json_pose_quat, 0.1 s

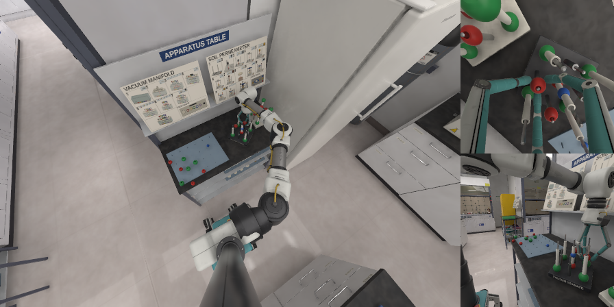R 672 -486 101, -1 3 -100, -51 86 3, 27, tips 0 -19 199, 18 10 199, -17 10 199. Base. Camera 37 -39 1109, 39 -19 -90, -45 -89 0
{"arm": {"position": [0.672, -0.486, 0.101], "rotation": [0.001, 0.263, -0.965, -0.017], "gripper": 0.027, "thumb": [0.000, -0.019, 0.199], "index": [0.018, 0.010, 0.199], "middle": [-0.017, 0.010, 0.199]}, "base": [0.000, 0.000, 0.000]}

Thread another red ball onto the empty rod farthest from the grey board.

{"arm": {"position": [0.671, -0.486, 0.139], "gripper": 0.036, "thumb": [0.000, -0.026, 0.199], "index": [0.023, 0.013, 0.199], "middle": [-0.022, 0.013, 0.199]}}
